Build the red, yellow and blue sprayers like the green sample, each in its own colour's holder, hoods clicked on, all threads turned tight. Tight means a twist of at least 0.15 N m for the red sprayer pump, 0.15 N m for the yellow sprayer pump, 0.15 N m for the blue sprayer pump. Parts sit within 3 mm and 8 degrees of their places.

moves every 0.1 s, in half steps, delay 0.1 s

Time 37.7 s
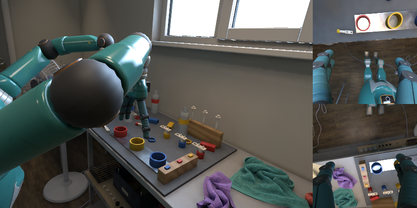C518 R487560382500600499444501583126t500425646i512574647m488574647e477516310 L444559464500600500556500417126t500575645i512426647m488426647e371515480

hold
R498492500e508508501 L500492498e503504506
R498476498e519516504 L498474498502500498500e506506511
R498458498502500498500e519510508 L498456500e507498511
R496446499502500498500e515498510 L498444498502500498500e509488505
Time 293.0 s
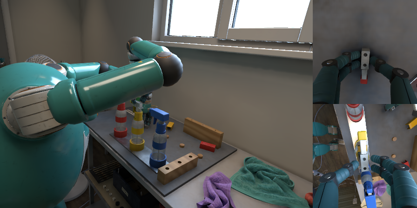C518 R484559451509599505581490558024t500479646i512521647m488520646e507514381 L492619511501600503456504410017t500517645i512484646m488484646e421541529

R500484500 Lt500501500i500505500m500501500
R500490502 Lt500497499i500502499m500503499
Lt500491496i500505497m500507497
Lt500485494i500508497m500510496
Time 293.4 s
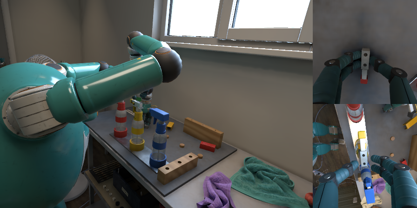C518 R484555451509599505581490558025t500478646i512521647m488520646e506512381 L492619511501600503456504410014t500517646i512486647m488486647e421541529

Lt500484493i500510496m500511495
L500498500
R500492498 L500490500t500486494i500511496m500512496
R500482500 L500476500
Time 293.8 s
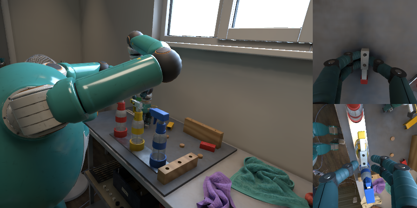C518 R484555451509599505581490558025t500478646i512521647m488521646e506512381 L492619511501600503456504410011t500514645i512486646m488487646e421541529

R500466500e488470498 L500452500
R500458500e483456494 L500436500
R500462500e485464494 L500442498
R500478500 L498462498
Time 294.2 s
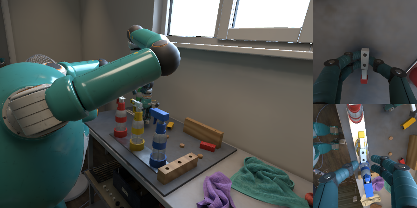C518 R484549451509599505581490558025t500478646i512521647m488521646e504506380 L492611511502600503456504410011t500514645i512486646m488487647e419536529

R500488500 L502478502
hold
hold
hold
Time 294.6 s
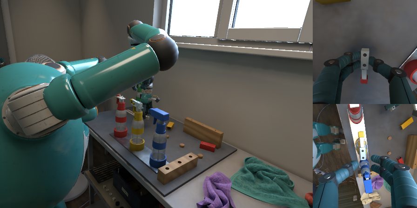C518 R484545451509599505581490558025t500478646i512521647m488521646e503504380 L492604511501600503456504410011t500514645i512486646m488487647e419534529

B500500501
B500498508
B500496520
B500493534
B499490547
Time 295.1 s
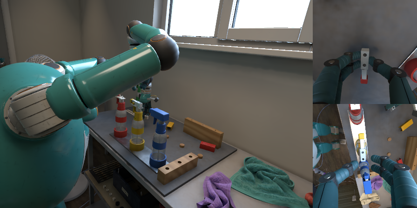C518 R483545452509599505579490560025t500478646i512521647m488521646e504504382 L489604513501600503458504409011t500514645i512486646m488487647e416534529

B499487558
R500498498 B500486566
L500500498 B500485571
B500485571
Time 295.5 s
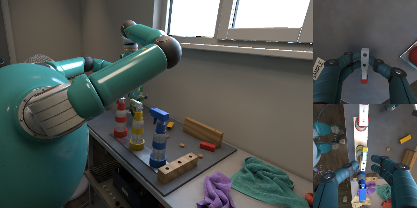C518 R476545459508599506570490571025t500478646i512521647m488521646e507504395 L473604520501600504471504404011t500514645i512486646m488487647e396534524

B500485569
B499486565
B499488557
B500490547
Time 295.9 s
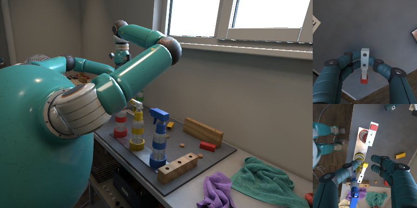C518 R463545468507599508551490585025t500478646i512521647m488521646e509504411 L446604526500600504495504400011t500514645i512486646m488487647e372534514

B500493535
B500496520
B500499507
hold
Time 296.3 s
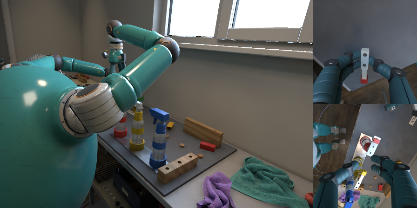C518 R457545471506599509541490590025t500478646i512521647m488521646e508504420 L433604527500600504506504400011t500514645i512486646m488487647e361534507

hold
hold
hold
R512504498500514500500t500494500i500506500m500506500 L505488491500506500500
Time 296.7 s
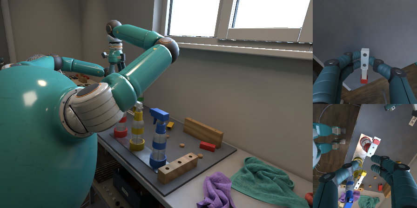C518 R456545472506599509541490591025t500478646i512521647m488521646e508504420 L433604527500600504506504400011t500514645i512486646m488487647e361534507

R526508497500530500500t500486500i500514500m500515500 L512472482500512500500
R548512496500554500500t500479500i500522500m500522500 L522448469500520500500
R568518495498576502500t500475500i500526500m500526500 L531428456500528500500
R580522492498588502500t500481500 L534418449500534500500
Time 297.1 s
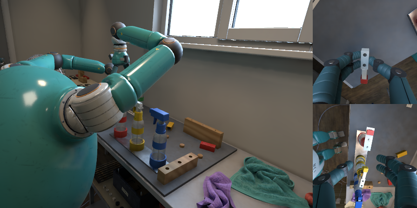C518 R464547471508599507567490574057t500462646i512536647m488536647e511504417 L436595522500600504495504400011t500514645i512486646m488487647e362531507

R584522491498594502500 L536416447500536500500
R582522493500596500500e534500465 L536412447500536500500
R582524493500596500500m500502500e532500466 L536412447498536502500
R584528493500596502500e534506465 L536414447498536502500
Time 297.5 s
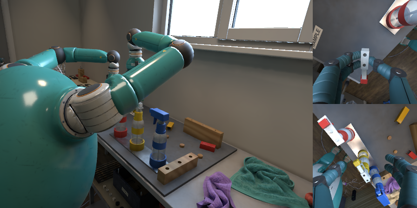C518 R482552469508600500599492512086t500447646i512551647m488551647e519505411 L444576511501600504468504405011t500514645i512486646m488487647e367523505

R584534493500594502500 L537418447500536500500
R584536493502594500500 L541424440500540500500
R582538491502594500500 L542438436498542500500
R584542493502596502500 L542462436500542500500e549478486
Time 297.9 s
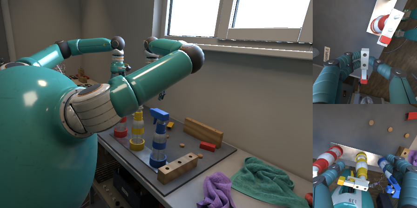C518 R498558468505600496587493451087t500447646i512551647m488552647e527507403 L451561500502600503445504417011t500514645i512486646m488487647e376515503

R584542493502594500500 L539484445500538500500e543484486
R582542493502594500500 L526500464500526500500
R582540491502594500500 L510508485500512500500
R582542491502594500500 L503508496
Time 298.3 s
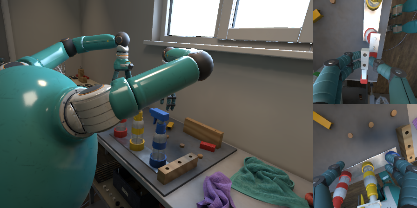C518 R519569465500600495523495403087t500447646i512551647m488552647e533512396 L459556488502600503424504435011t500514645i512486646m488487647e385512500

R582540493502594498500e515512478
R584540493502594498500e512510482 L500500500
R582542491502596498500
R582542491502594498500
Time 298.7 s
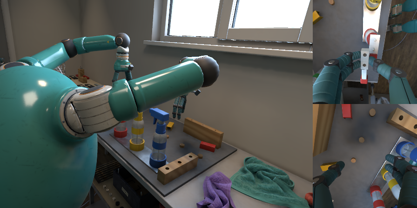C518 R535577464498600496461496408087t500447646i512551647m488552647e536515392 L460557487502600503423504436011t500514645i512486646m488487647e386513501

R582542491502594498500 Lm500512494
R582542491501594496500
R582540493501594496500
R582542493500594498500
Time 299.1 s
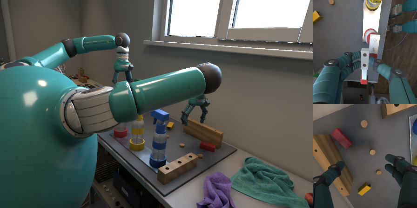C518 R556587462498600499406498465087t500447646i512551647m488552647e539520390 L460557487503600503424504436011t500514645i512486646m488487646e386513500

R580542492500594498500
R572542493499584496500
R560540494499568496500
R536534497500542498500
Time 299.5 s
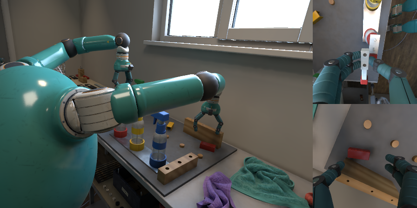C518 R572597460499600500405499531087t500447646i512551647m488552647e539527394 L460557487502600503424504436011t500514645i512486646m488487646e386513500

R516524500500520500500
R506510499500508500500
hold
R500500500
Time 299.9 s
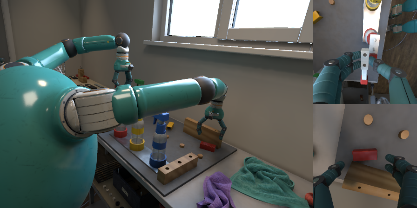C518 R576601460500600500411500545087t500447646i512551647m488552647e538532397 L459557487502600503424504436011t500514645i512486646m488487646e386513500

hold
L500502498
L499502492
L500504482498502500500
L498506470498502498500
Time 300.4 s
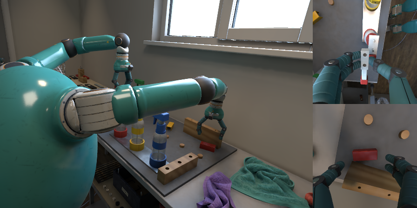C518 R576601460500600500411500545087t500447646i512551647m488552647e538531397 L459557486502600503423503436011t500514645i512486646m488487646e386513501

L497510464498502498500
L499510474500502500500
L500510486500502500500
hold
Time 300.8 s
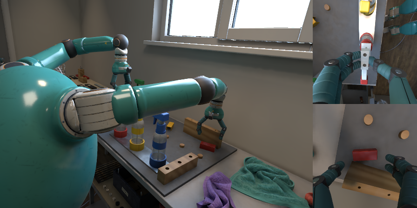C518 R576601460500600500411500545087t500447646i512551647m488552647e538531397 L459559480503600502422503437011t500514645i512486646m488487646e386513501

hold
L500500500
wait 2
L500502500
L500504500
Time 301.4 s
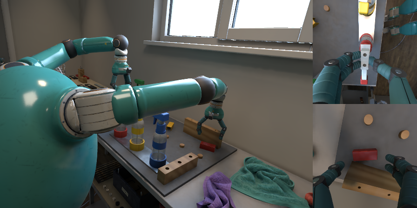C518 R576601460500600500411500545087t500447646i512551647m488552647e538531397 L459559479503600501422503437011t500514645i512486646m488487646e386514501

L500508500
L500510500
L500510500
L500512500m500511496
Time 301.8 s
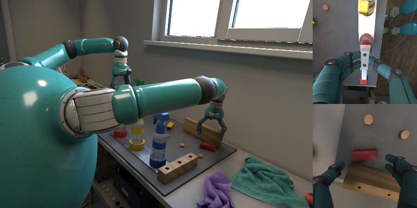C518 R576601460500600500411500545087t500447646i512551647m488552647e538531397 L459561479503600501422503437011t500514645i512486646m488487646e386514501

L500512500
L500510500
L500508500
L500506500
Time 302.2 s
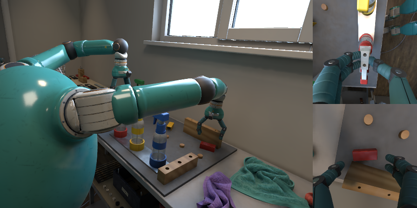C518 R576601460500600500411500545087t500447646i512551647m488552647e538531397 L459563479503600501422503437011t500514645i512486646m488487646e386516501

L500500500
hold
hold
hold
hold
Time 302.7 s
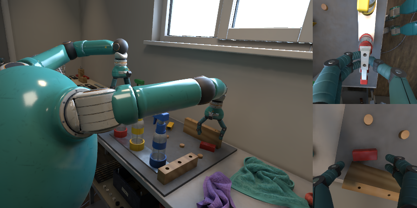C518 R576601460500600500411500545087t500447646i512551647m488552647e538531397 L459563479503600501422503437011t500514645i512486646m488487646e386516501

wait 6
R500506502t500503500i500497500m500497500 Lt500489496i500509497m500509497
R501516504t500505500i500498500m500498500 Lt500496499i500503499m500504499
R501532504t500503500i500497500m500497500 Lt500501500i500499500m500499500
R500544502t500503500m500498500 Lt500502500i500498500m500498500
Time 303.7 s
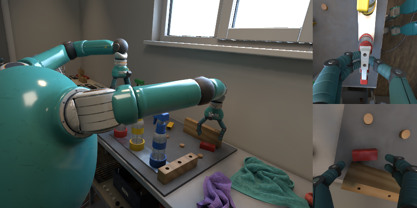C518 R576602460500600500411500545085t500448646i512550647m488551647e538532397 L459563479503600501422503437011t500514645i512486646m488487646e386516501

R500550502t500500499i500499500 L500500500t500503500i500497500m500497500
R500546502t500502500i500497500m500497500 L500498500t500504500i500496500m500496500
R500532500t500498500i500500499m500499500 L500490500t500505500i500495500m500495500
R500518500t500502500i500497500m500496500 L500478500
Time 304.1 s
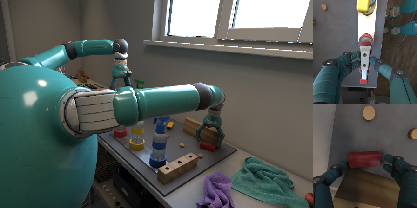C518 R576612461500600500411500545080t500451645i512548647m488548647e537538399 L459563479503600501422503437018t500518645i512483646m488483646e386516501

Rt500504500i500495500m500495500 L500470500
L500468500
Ri500495500m500495500 L500474500m500499500
Rt500499500i500499500m500499500 L500482500
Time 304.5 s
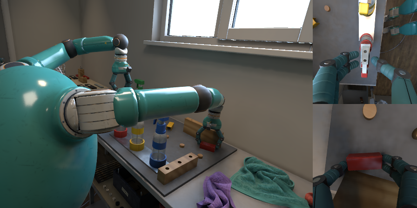C518 R576615461500600500411500545074t500453646i512545647m488545647e537539399 L459558479503600501422503437025t500522645i512479646m488480646e387513500

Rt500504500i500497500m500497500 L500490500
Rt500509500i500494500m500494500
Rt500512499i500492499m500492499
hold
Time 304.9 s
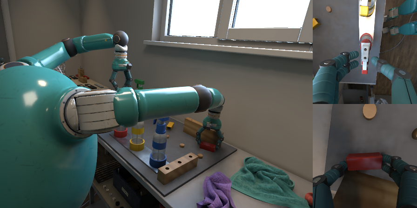C518 R576615461500600500411500545071t500455646i512543646m488543647e537539399 L459555479503600501422503437026t500522645i512479646m488479646e387512500

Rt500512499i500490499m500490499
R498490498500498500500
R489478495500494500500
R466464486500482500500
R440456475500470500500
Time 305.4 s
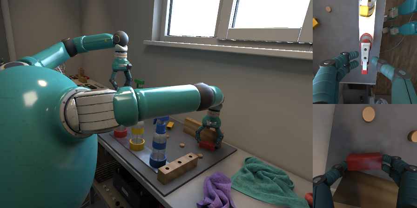C518 R574611460500600500409500541071t500455646i512543646m488543646e538537398 L459555480503600501422503437026t500522645i512479646m488479646e387512500

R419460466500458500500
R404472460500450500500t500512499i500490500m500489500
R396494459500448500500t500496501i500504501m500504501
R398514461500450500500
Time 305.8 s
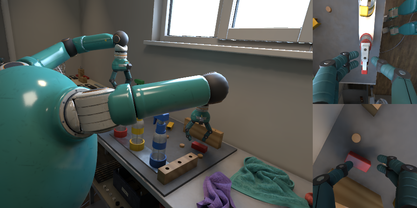C518 R556604452501600500400501509049t500467645i512533646m488533646e542526383 L459555479503600501422503437026t500522645i512479646m488479646e387512500

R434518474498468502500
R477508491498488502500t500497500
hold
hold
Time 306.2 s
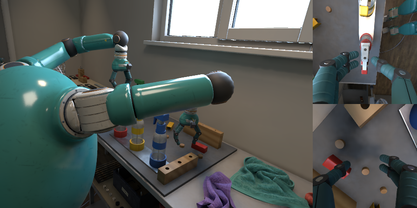C518 R544607448501600500401501490062t500460646i512539647m488539647e544524377 L459555479503600501422503437026t500522645i512479646m488479646e387512500

R513496506500486500500t500505500i500495500m500495500
R528492515500470500500t500501500i500499500m500499500
R552488526500446502500t500505499i500496499m500496499
R569484535498426502500t500503500i500497500m500497500
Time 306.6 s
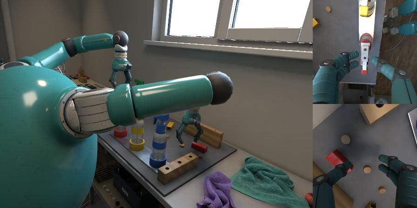C518 R548605450500600500404500473058t500462646i512537647m488537647e543525378 L459555479503600501422503437026t500522645i512479646m488479646e387512500

R571488535498424502500t500505500i500495500m500495500
R563494532500432502500t500505500i500495500m500495500
R541504519500456500500t500505500i500495500m500495500
R519508510502478498500t500503500i500498500m500498500
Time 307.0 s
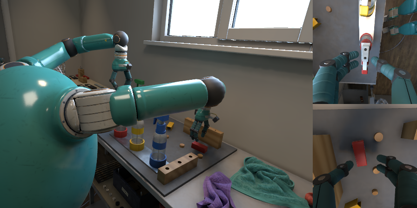C518 R563603457498600499429498429047t500467645i512532647m488532647e542530387 L459555480503600501422503437026t500522645i512479646m488479646e387512500

R508506503t500507498i500495499m500495499
R502502500500498500500t500502500i500498500m500498500
Rt500506499i500495499m500495499
Rt500497501i500500501m500500501
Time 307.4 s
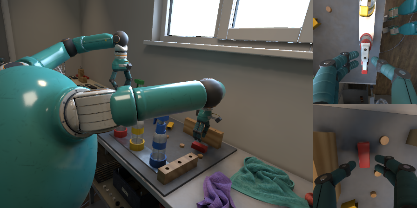C518 R564604458499600499434498425039t500472645i512528646m488529646e541531389 L459555479503600501422503437026t500522645i512479646m488479646e387512500

R500502500t500499500
R500506500t500498501i500500501m500500501
R500514500m500499500
R502528500
R502540500
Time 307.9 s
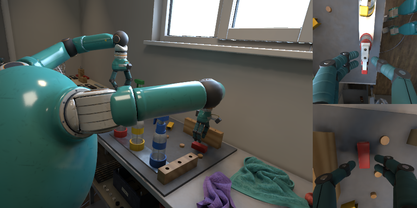C518 R564605458499600499434498425039t500472645i512528647m488528647e541532389 L459555479503600501422503437026t500522645i512479646m488479646e387512500

R500544500500502500500
R500540500
R500528500
R500516500t500505500i500495500m500495500
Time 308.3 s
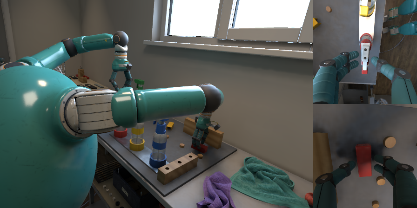C518 R565615458499600499433498426038t500472646i512527647m488527647e541537390 L459555479503600501422503437026t500522645i512479646m488479646e387512500

Ri500494500
R500502500t500506500i500494500m500495500
Rt500506500i500494500m500494500
Rt500501500i500499500
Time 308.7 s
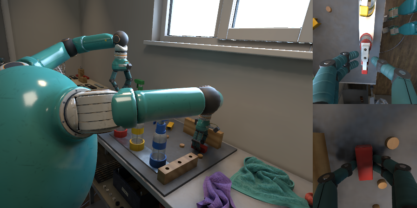C518 R565617458499600499433499426030t500476646i512523647m488523647e541538391 L459555479503600501422503437026t500522645i512479646m488479646e387512500

Rt500508497i500494498m500494498
Rt500522491i500483494m500484494
Rt500534483i500474489m500475489
Rt500535480i500472487m500473488
Rt500535481i500471487m500472488
hold
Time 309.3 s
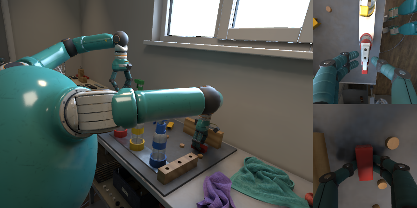C518 R565617458499600499433498426025t500479645i512521647m488521646e541538391 L459555479503600501422503437026t500522645i512479646m488479646e387512500

hold
R500486500 L500492500
R500468500 L500480500
R500440500 L500466500
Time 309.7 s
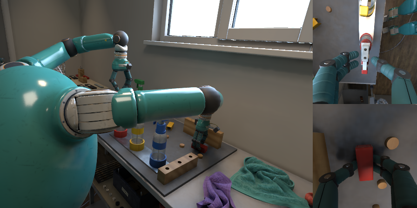C518 R565616458499600499433498426024t500479645i512521647m488521647e541537391 L459554480503600501422503437026t500522645i512479646m488479646e387512500

R500416500 L500458500
R500398500e495446493 L500462500
R498400500 L500476498
R500422500 L500488500
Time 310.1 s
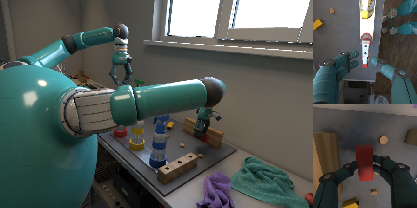C518 R565599458499600499433499426024t500479645i512521647m488521647e541529389 L459546479503600501422503437026t500522645i512479646m488479646e387508498

R500454500
R500478500
hold
hold
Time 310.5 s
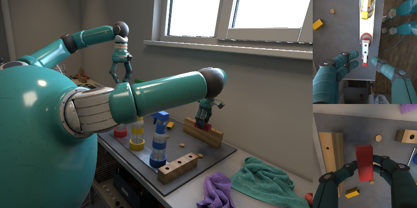C518 R564587458499600499433499426024t500479645i512521647m488521647e540523388 L459545480503600501422503437026t500522645i512479646m488479646e388507498

hold
B500501497
B500503490
B499505479
B499508467
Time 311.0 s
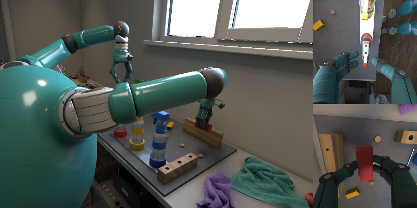C518 R565587456499600499432498427024t500479645i512521647m488521647e540523387 L460545479503600501421503438026t500522645i512479646m488479646e389507498

B499511456
B499514447
R500500502i500470487m500471487 B499516439
B499517433
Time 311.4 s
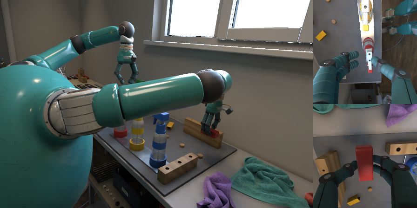C518 R569587438499600499423499436024t500479645i512521647m488521647e535523373 L468545474503600501414503449026t500522645i512479646m488479646e399507503

B499518428
B499519424
B499519423
B499519423
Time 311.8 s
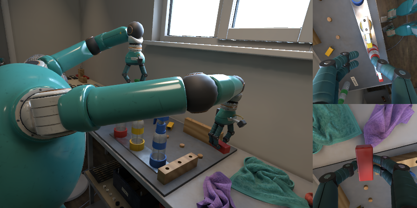C518 R570587411499600500413499452024t500479645i512521647m488521646e522523351 L477545466503600500406503466026t500522645i512479646m488479646e418507507

B499519425
B499518429
B499517434
B499515442
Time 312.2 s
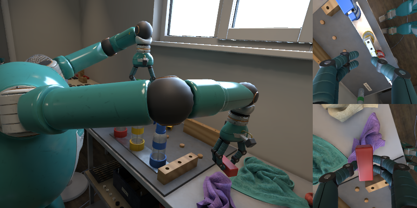C518 R563587375499600500403499476024t500479645i512521647m488521646e505523331 L488545452503600499400503491026t500522645i512479646m488479646e439507507

B499513450
B500510459
B500508469
B500505480
